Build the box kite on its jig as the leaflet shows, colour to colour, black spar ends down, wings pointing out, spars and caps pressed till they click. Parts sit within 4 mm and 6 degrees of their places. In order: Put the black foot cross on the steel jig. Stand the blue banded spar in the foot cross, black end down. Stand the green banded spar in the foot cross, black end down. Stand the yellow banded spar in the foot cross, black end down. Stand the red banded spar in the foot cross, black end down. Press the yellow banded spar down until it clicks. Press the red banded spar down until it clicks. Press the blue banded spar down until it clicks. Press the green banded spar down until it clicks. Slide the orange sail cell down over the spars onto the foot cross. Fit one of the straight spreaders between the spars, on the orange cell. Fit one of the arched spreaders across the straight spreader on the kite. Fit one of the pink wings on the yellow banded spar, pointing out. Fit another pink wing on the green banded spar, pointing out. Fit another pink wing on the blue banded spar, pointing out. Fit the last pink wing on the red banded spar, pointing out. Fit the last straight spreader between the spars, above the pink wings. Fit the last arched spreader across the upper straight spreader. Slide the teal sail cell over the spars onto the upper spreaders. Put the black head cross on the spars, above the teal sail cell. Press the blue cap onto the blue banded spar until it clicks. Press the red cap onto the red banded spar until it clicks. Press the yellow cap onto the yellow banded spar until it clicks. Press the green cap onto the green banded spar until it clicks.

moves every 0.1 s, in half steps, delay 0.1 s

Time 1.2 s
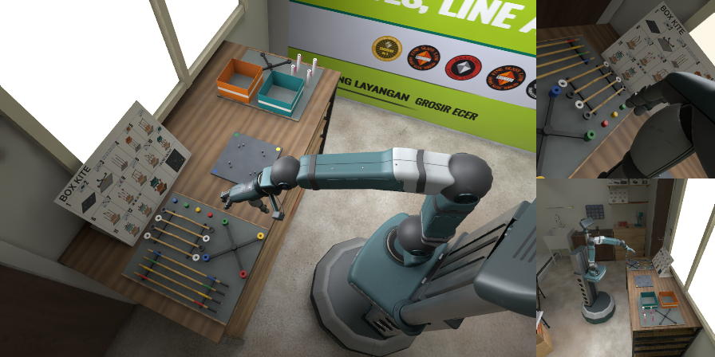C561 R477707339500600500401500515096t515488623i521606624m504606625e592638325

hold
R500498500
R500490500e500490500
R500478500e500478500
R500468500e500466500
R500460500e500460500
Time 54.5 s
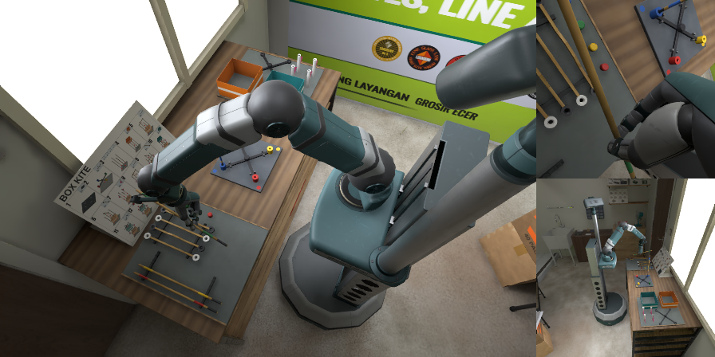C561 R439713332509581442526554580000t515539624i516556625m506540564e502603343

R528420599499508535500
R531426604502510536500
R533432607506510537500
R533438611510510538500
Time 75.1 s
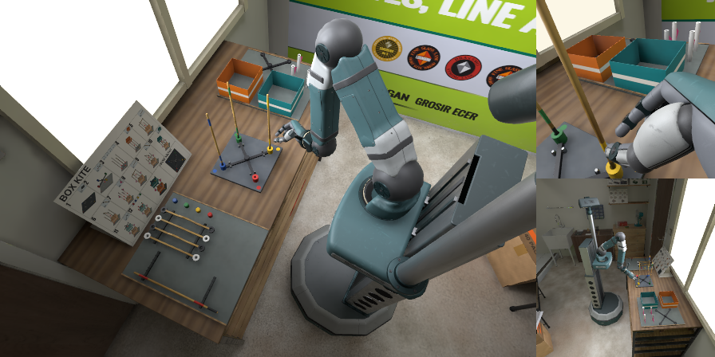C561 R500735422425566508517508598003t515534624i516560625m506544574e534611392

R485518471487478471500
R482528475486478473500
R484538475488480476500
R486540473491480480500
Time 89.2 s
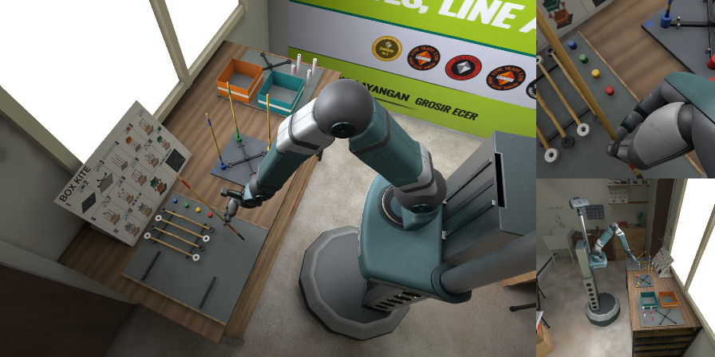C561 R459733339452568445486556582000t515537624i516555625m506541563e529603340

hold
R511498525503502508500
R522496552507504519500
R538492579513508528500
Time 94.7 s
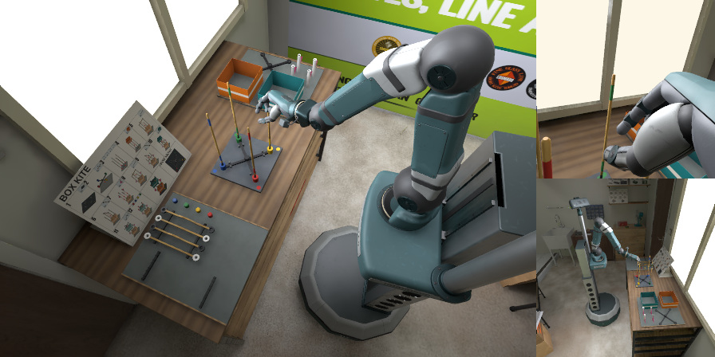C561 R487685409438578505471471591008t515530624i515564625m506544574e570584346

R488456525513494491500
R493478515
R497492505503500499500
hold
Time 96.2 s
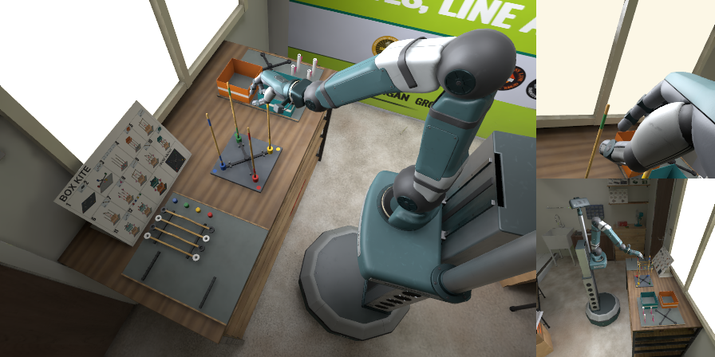C561 R484675414444582511464464586009t530536624i515576627m506543583e574583343

Rt523557458i511557472m499600517
Rt500547461m500585484
Rt487530476i506513488m501543476
Rt489512491i503504495
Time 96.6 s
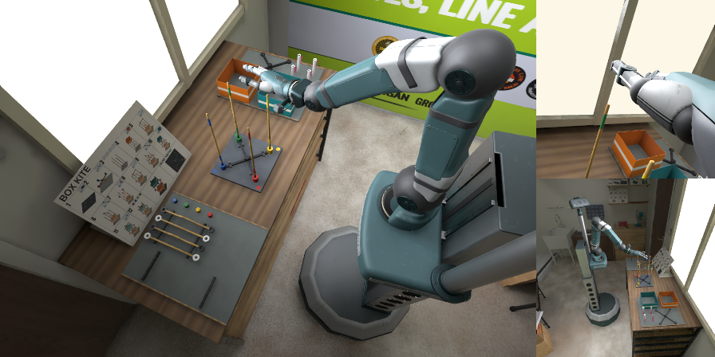C561 R484675414443582511464464586033t568591584i524639602m504638616e574583343

Rt493504498m500504495
R500502504504498495500
R500504515511494490500
R500508529518490480500
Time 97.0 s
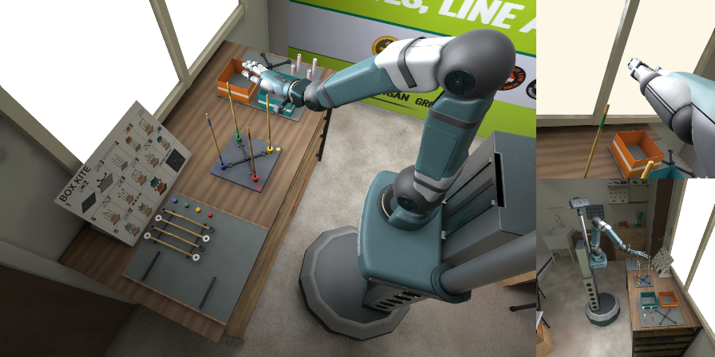C561 R484676415445583512462462585029t556604574i527643597m504653602e574583343

R499510541526486472500
R501512547529484470500
R501510547529484470500
R502508538523486473500
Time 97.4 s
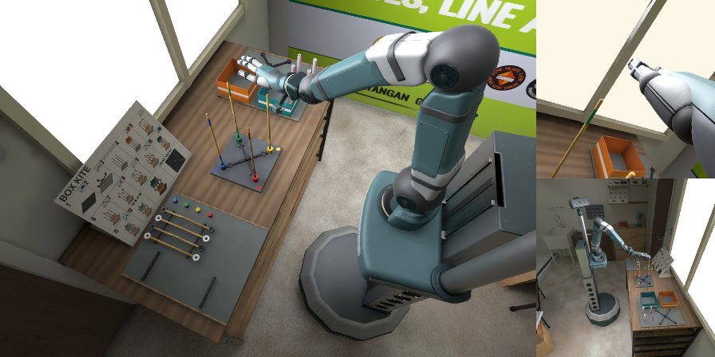C561 R485678424460589524447457573029t555604574i527643597m504653602e571584347

R503506528517490482500
R501504516511494490500
R500502509
R501500503
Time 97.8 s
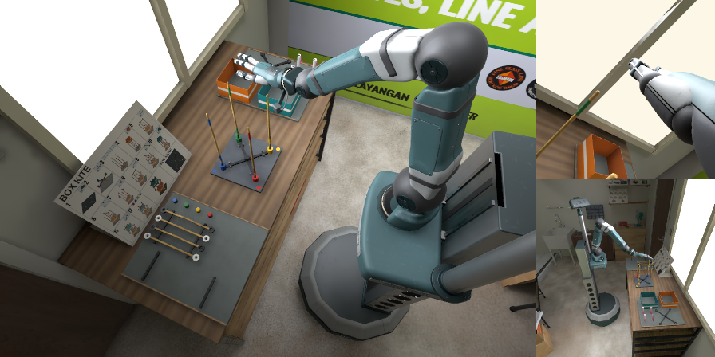C561 R485679429469590531437456564030t555604574i527643597m504653602e568586350

hold
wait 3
R500498500
hold
hold
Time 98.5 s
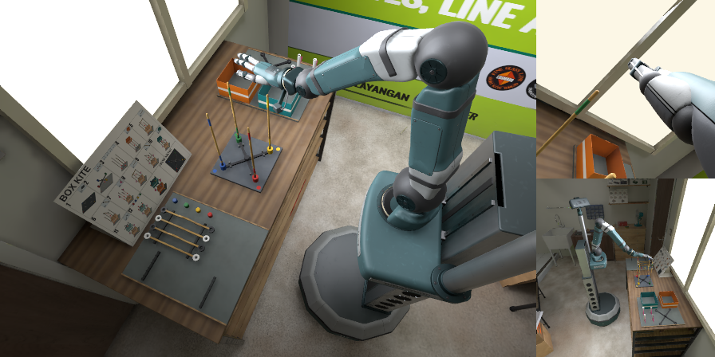C561 R485679429469590532437456564030t555604574i527643597m504653602e568586350

hold
R499528502
R501556503
R500576504
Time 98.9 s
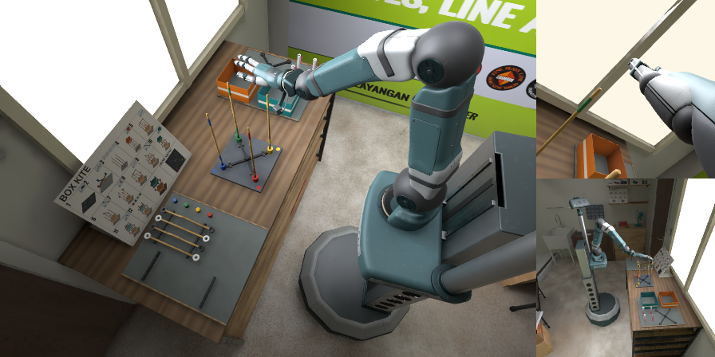C561 R485683429469590532437456564030t555604574i527643597m504653602e567586351

R501576503
R502566501
R500552500
R500540500
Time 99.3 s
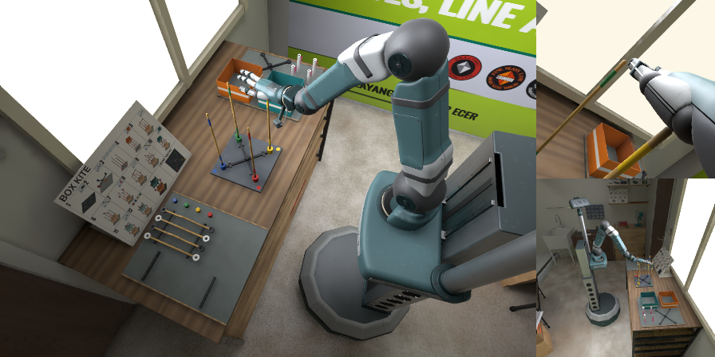C561 R485697430470590532437456564030t555604574i527643597m504653602e559590360

R500532500
R500526500
R500526500498500499500
R500526500
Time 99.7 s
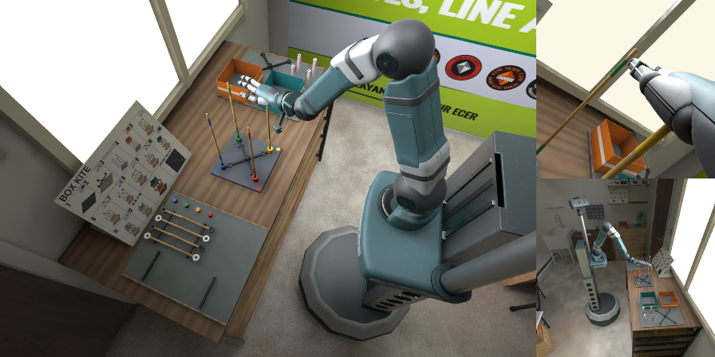C561 R485702430469590532437456564030t555604574i527643597m504653602e555593364

R501524498500500500500
R502522501
hold
hold
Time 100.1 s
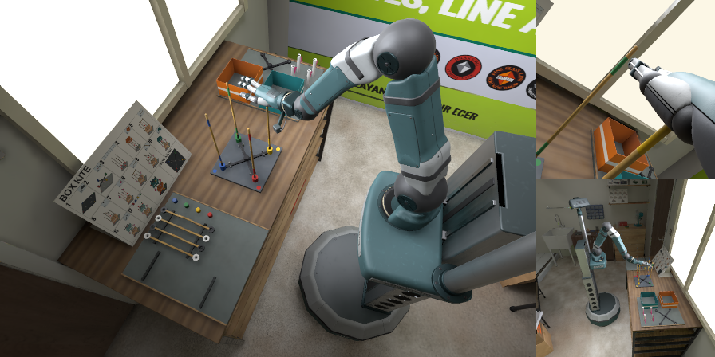C561 R485702429469590530437457565030t555604574i527643597m504653602e555593364

R505506504
R504484506
R504470502
R501466494504498500500
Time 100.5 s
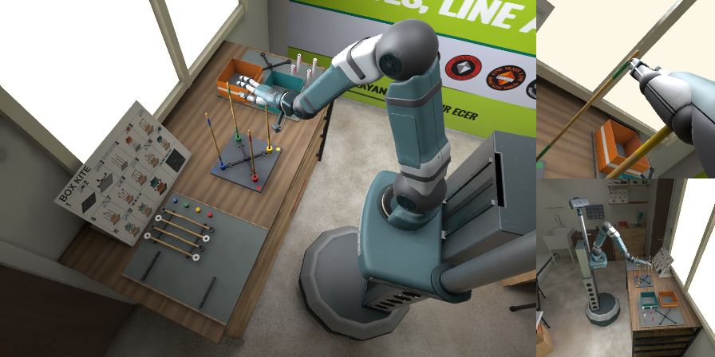C561 R484700428469590530437457565030t555604574i527643597m504653602e556593362

R493470468503492499500
R478476439502486501500
R463480413502480501500
R456480396500476500500
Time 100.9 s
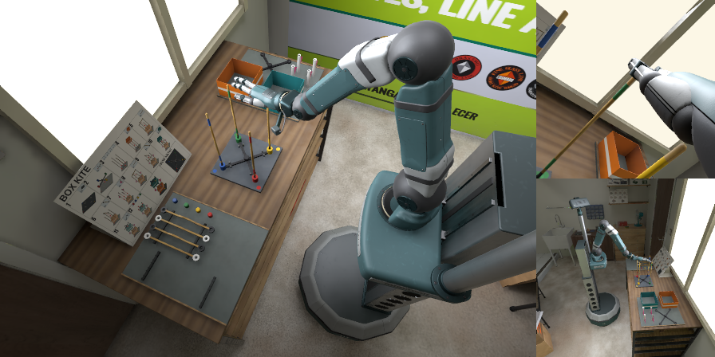C561 R481694420467590529433456559030t555604574i527643597m504653602e559589356

R454482395498476499500
R458486406500478500500
R467494428500482500500
R477500450497488501500
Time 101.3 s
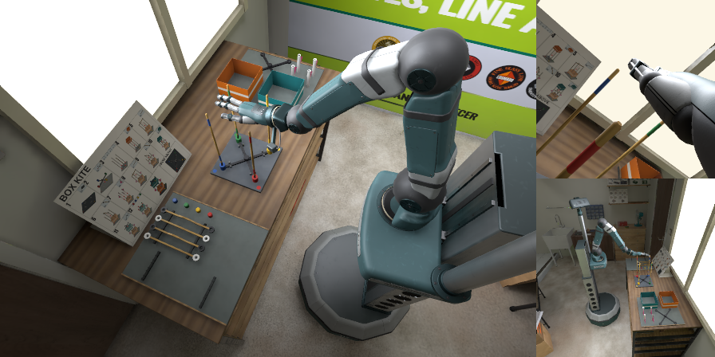C561 R474691402464590524424456549030t555603574i527643597m504653602e561587349

R487502472497494501500
R492502488
hold
hold
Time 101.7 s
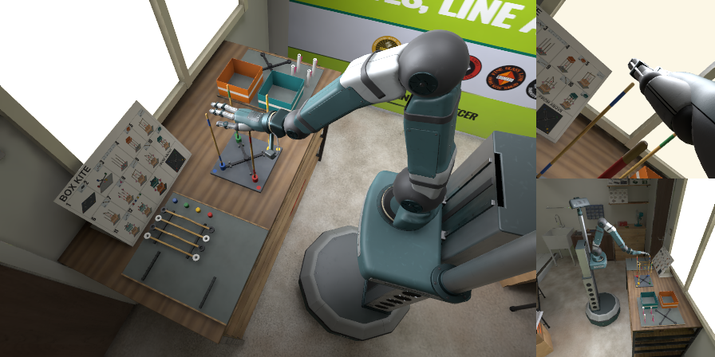C561 R470691395462590522422456545030t555603574i527643597m504653602e561587347

R505514485500498500500
R508528473500496500500
R506538478
R502540492
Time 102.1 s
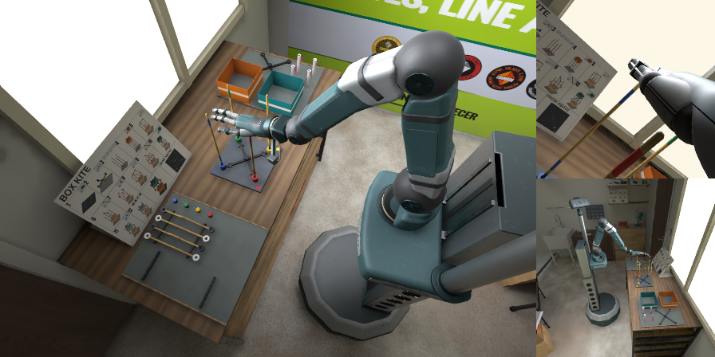C561 R471694392462590521421456544030t555603574i527643597m504653602e560587347

R498538499500500500500
R500532500
R500528500
R501526498
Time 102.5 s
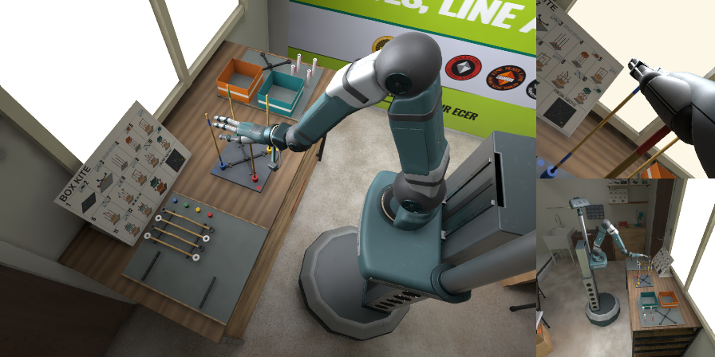C561 R471702391461590521421456543030t555603574i527643597m504653602e553590351

R500524500
hold
hold
R500522500
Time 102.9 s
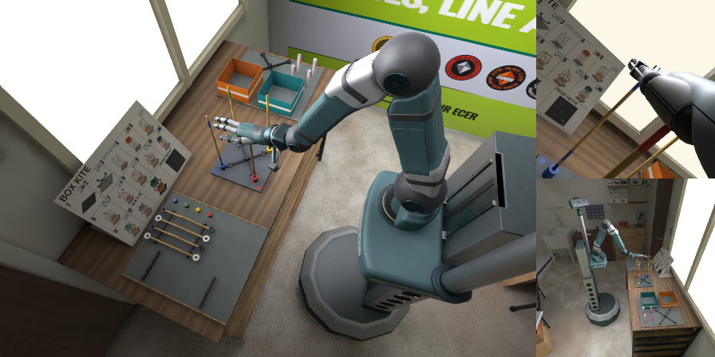C561 R471703391462590521421457543030t555603574i527643597m504653602e552590351

hold
R498508499
R497486501
R493468506
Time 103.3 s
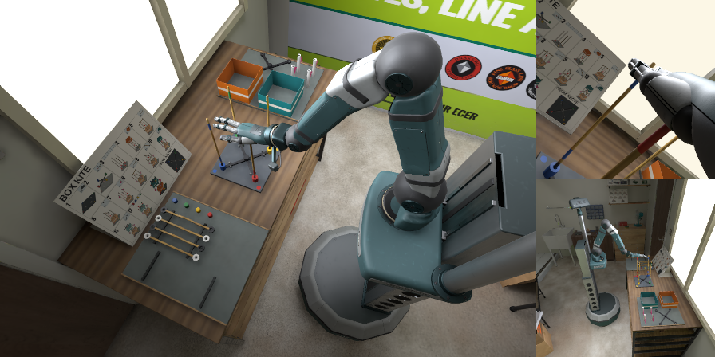C561 R472702391463591520421458544030t555603574i527643597m504653602e553590351

R488456512
R470460522499502502500
R446468537498502499500
R420478549496500494500
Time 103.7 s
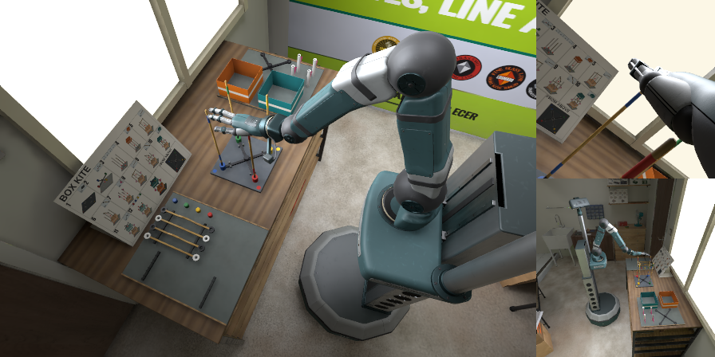C561 R467695394462590520421457544030t555603574i527643597m504653602e557588349

R401484551495500491500
R399490546495498491500
R409494540496498494500
R432498528498498495500
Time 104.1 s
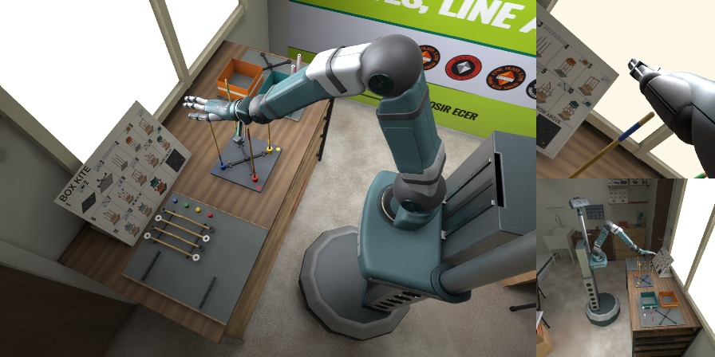C561 R450692403468593517419463545030t555603574i527643597m504653602e548593354

R457504517
R478504510
hold
R498500499500500500500
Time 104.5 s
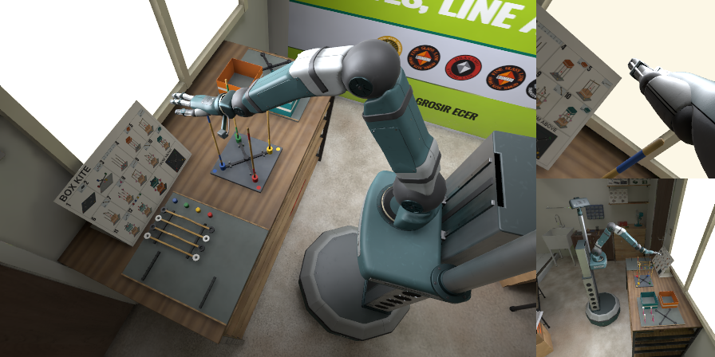C561 R439692408470594516417466545030t555603574i527643597m504653602e541598357

hold
R500500500
hold
R498506510501502503500
R495518524504504506500
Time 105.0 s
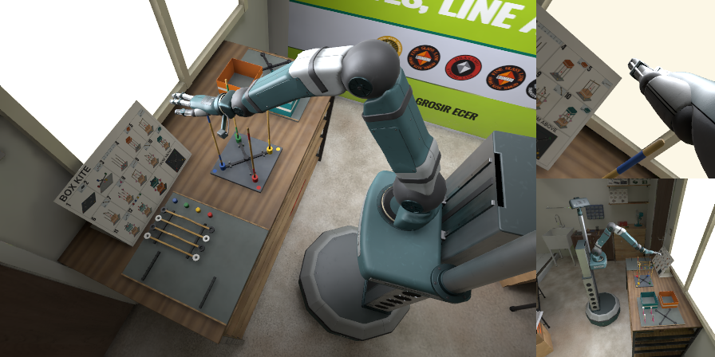C561 R439692408470594516417466545030t555603574i527643597m504653602e541598357

R495532526
R497542516503502503500
R498540504
R501534498
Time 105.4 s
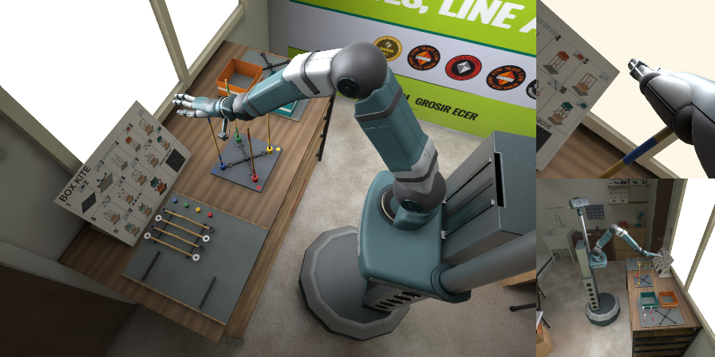C561 R438699412467593518419462546030t555603574i527643597m504653602e538601360

R500530500
R500528500
R500528500
hold
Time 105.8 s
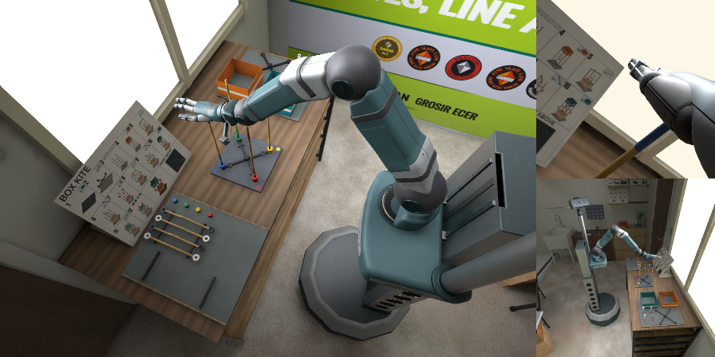C561 R438703412467592519420462545030t555603574i527643597m504653602e535604362

hold
hold
R498520499
R498500499
R498476499
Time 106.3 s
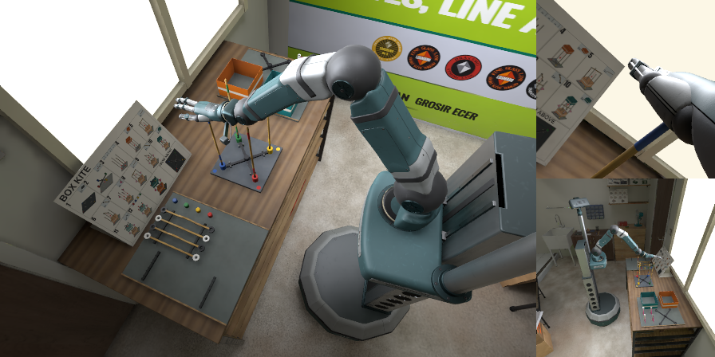C561 R439703412468593519419463545030t555603574i527643597m504653602e535604362

R501460507499502502500
R509454515499504502500
R516464532499508502500t499501500
R524474548501510503500t500501500
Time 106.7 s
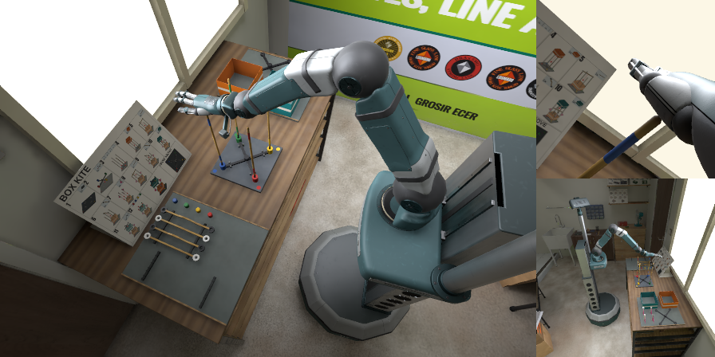C561 R440696414468593519420463547030t555603574i527643597m504653602e539601360

R534482571501514503500
R541486587501516503500
R543490593504516502500t498501500
R541496587504516502500t497501500
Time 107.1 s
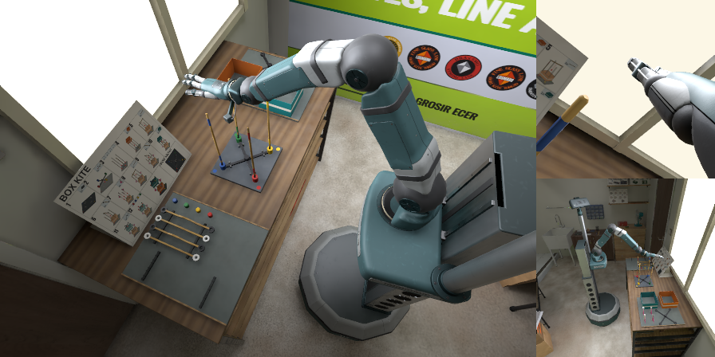C561 R446692428468592522425461554029t556604574i527643597m504653602e542600364

R532500565502512501500t497501500
R521504541502508501500t499500500
R510502520t502499500
R506502507
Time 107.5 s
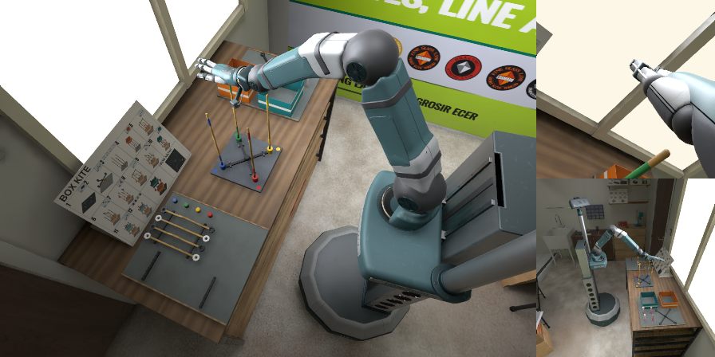C561 R452692441469592526430460559028t553605574i527643597m504653602e544601368

hold
hold
R506512516497502497500
R510528527495504496500
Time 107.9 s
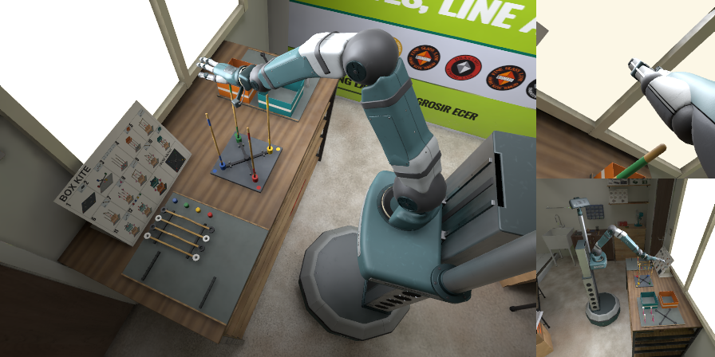C561 R453692442469591527431459560029t555604574i527643597m504653602e544601369

R510540522495504496500
R505542509
R502536501
R500532500
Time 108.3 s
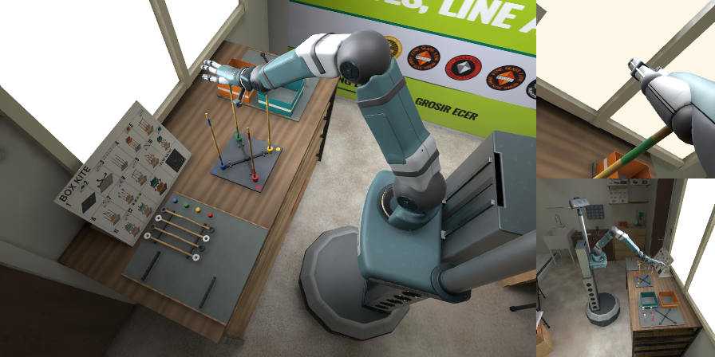C561 R454698446472593525431463562029t555604574i527643597m504653602e542605372

R500528500
R500526500
R501526498500500500500
hold
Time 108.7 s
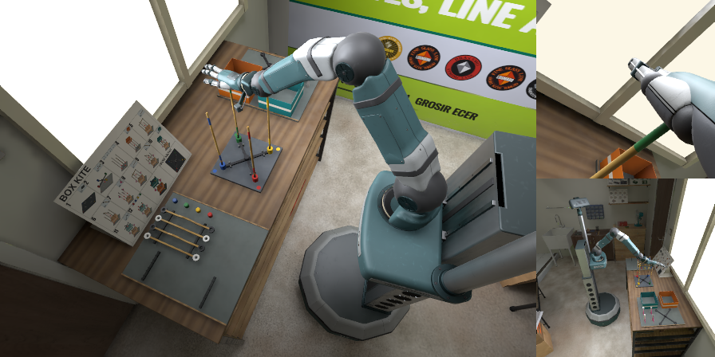C561 R455703446472593525431462562029t555604574i527643597m504653602e540607374

R500524500
hold
R498520499
R498500499
R500478500
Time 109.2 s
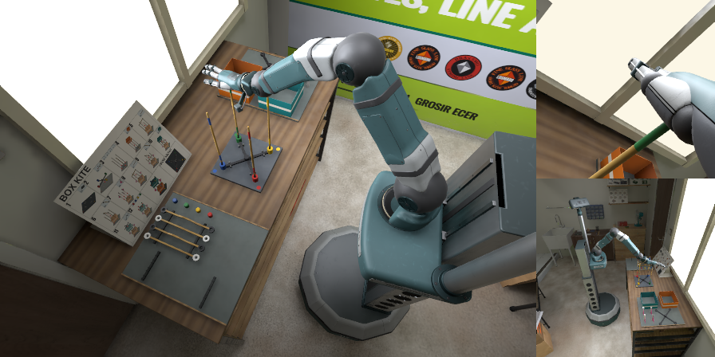C561 R455703446473593525431463562029t555604574i527643597m504653602e540607374

R504456502502500501500
R514444502500502500500
R531446510497504497500
R549454518495508496500
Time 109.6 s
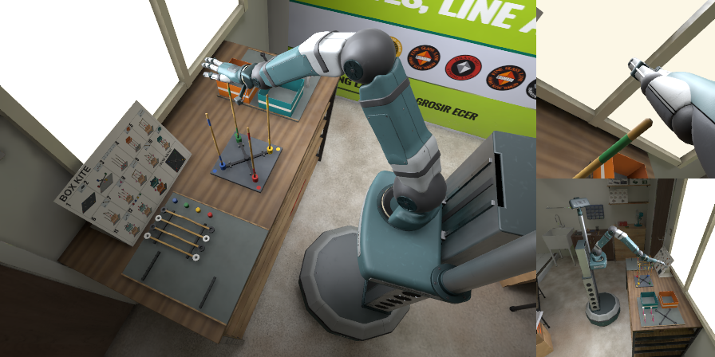C561 R457694446473593525432464563029t555604574i527643597m504653602e543603371

R573458532494512495500
R594458539492516494500
R604458546493518492500
R608462548493520492500
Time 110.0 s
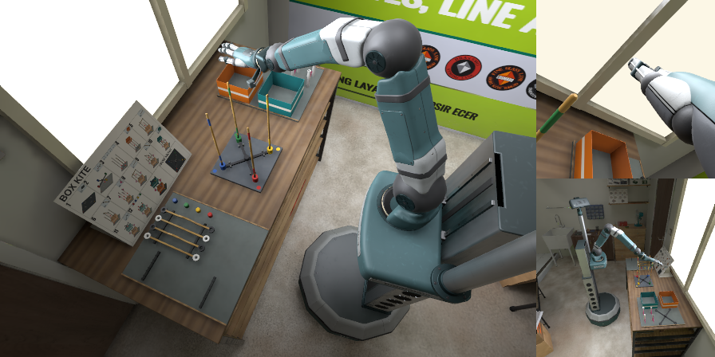C561 R470686452479595523436468570029t555604574i527643597m504653602e552596368

R611462551492522494500
R612462549492522494500
R604466546492520494500
R593470541492518494500
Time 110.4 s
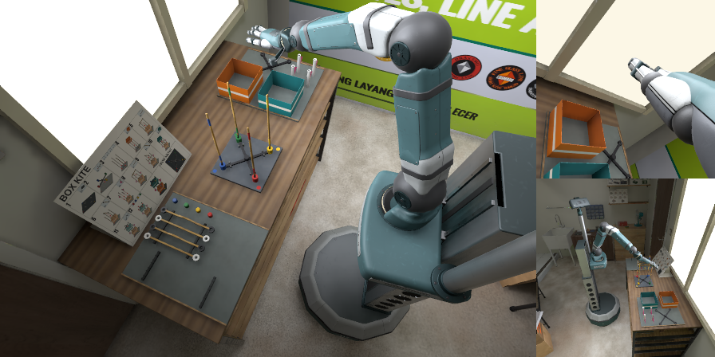C561 R495677462486597520447476582029t555604574i527643597m504653602e562592366

R571476533494514495500
R549484523495508496500
R527492513499504497500
R513498506
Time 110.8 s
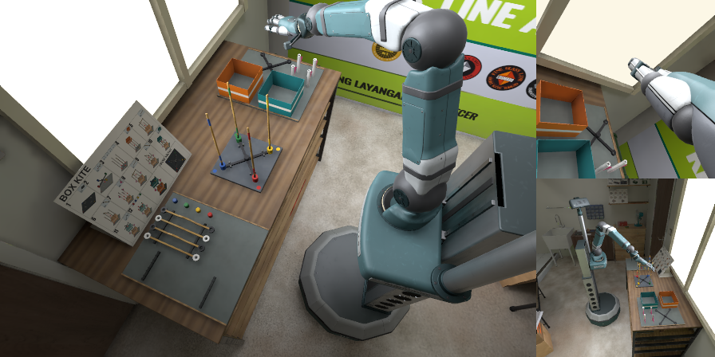C561 R508673468491598517454481587029t555604574i527643597m504653602e567590365

hold
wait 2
Rt511492504i498496505m500493508
Rt523467520i494485515m499460523
Rt514437538i490474521m500411511
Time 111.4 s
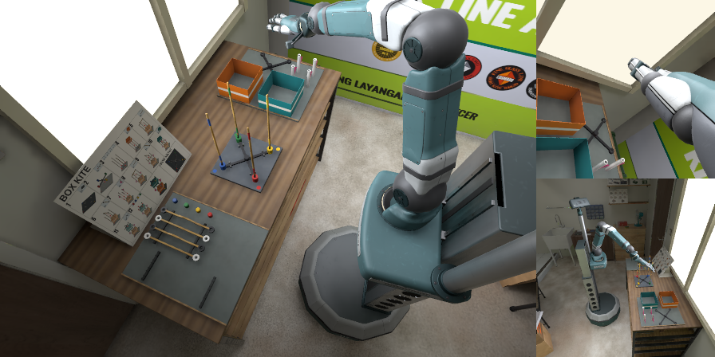C561 R509673468491598517454481587029t557603575i527642598m504652603e568590365

Rt481414545i491472519m502403474
Rt442412532i494475514m503431454
Rt448441515m502474463
Rt462468500m501495486
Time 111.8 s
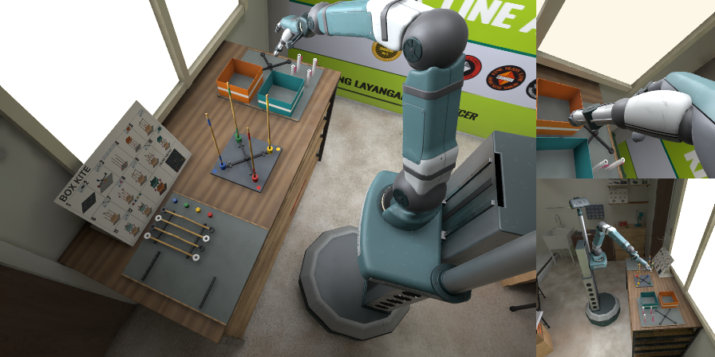C561 R509673468491598517454481587045t554521623i516613620m505549593e568590365

Rt487487497m500498493
Rt499502500i506498501m500494501
Rt496511501i506496502m500497504
Rt496513501i505481505m500498505
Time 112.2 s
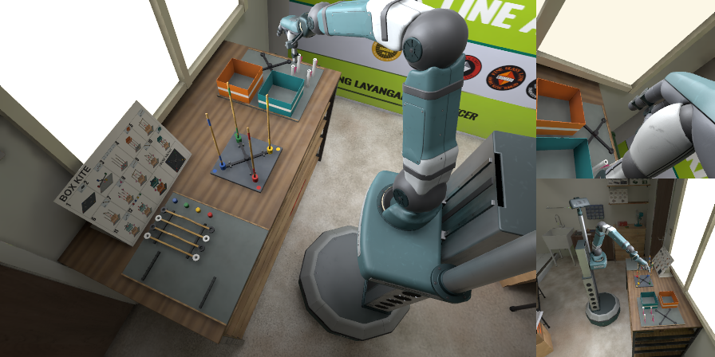C561 R509673468491598517454481587069t518490624i517605624m506542577e568590365

Rt496513500i504480504m500499506
Ri503480503m500499506
Ri501480501m500499506
Ri499480499m500499506
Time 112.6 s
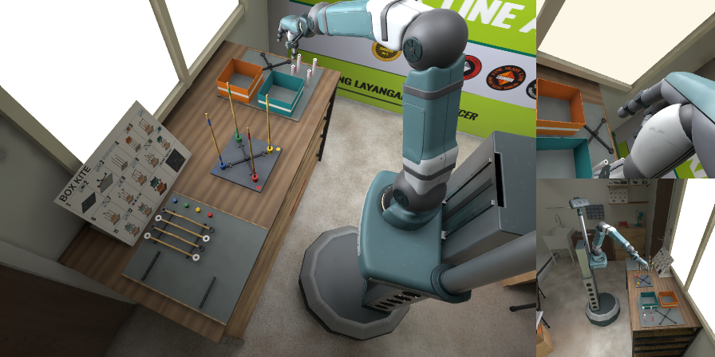C561 R509673468491598517454481587041t515506625i523585629m506539585e568590365

Ri498480498m500499505
Ri498481497m500499505
Ri498485496m500500506
Rm500500506
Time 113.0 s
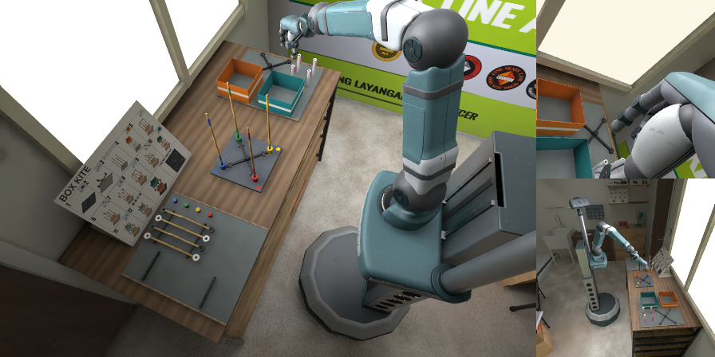C561 R509673468491598517454481587027t515507625i522561627m506538592e568590365

Ri500496498m499500506
Ri500496498m499500506
Ri500496497m500501506
Rm500501506 B500500504
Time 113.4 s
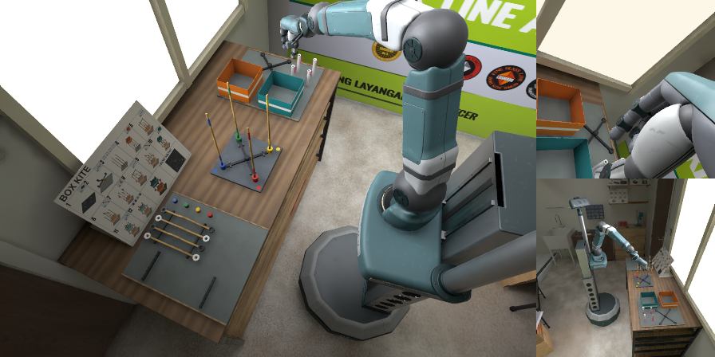C561 R509673468491598517454481587022t515507625i521551624m505538600e568590365

Ri500497497m500502506 B501500511
Ri499496497m500502506 B502500520
Ri499496496 B503500528
R498500499i499496496 B503500535
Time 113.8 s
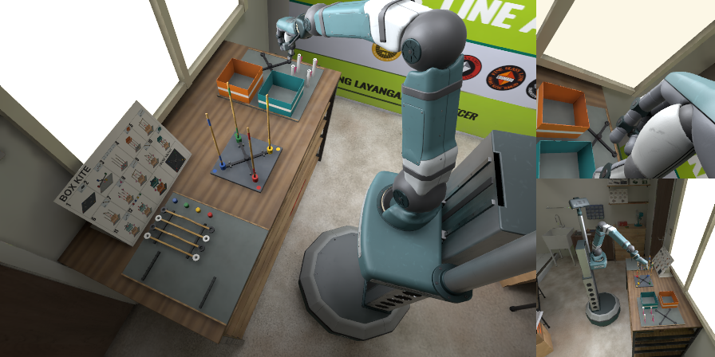C561 R505673466491598517452481585020t515507625i520546620m505539608e566590364

Ri500496496 B504500543
R498500499i500496496 B505500550
R498500499i500496496 B506500556
R498500499 B506500562
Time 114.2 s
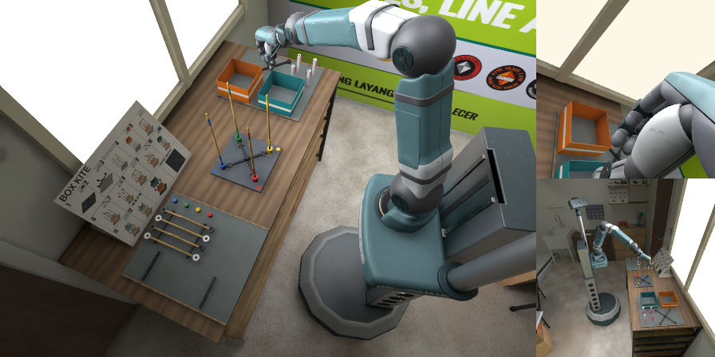C561 R487673454488598515442481579018t515507625i520540615m506540610e561590361

Ri500499498 B506500568
B507500573
B508501577
R499500499 B508501581
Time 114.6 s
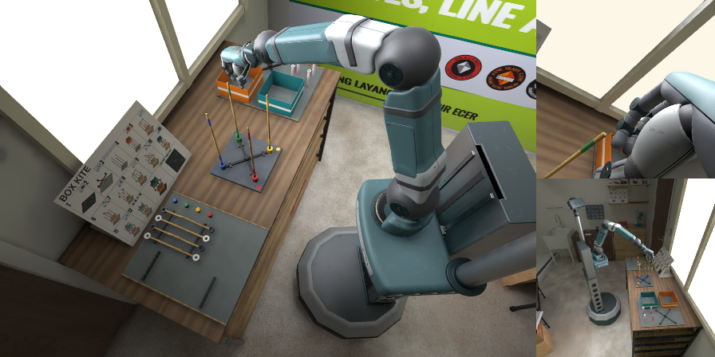C561 R463673430486598513428481566017t515507625i520538612m506540610e553590353

B508501583
B508501585
B509501586
R499500498 B509501587
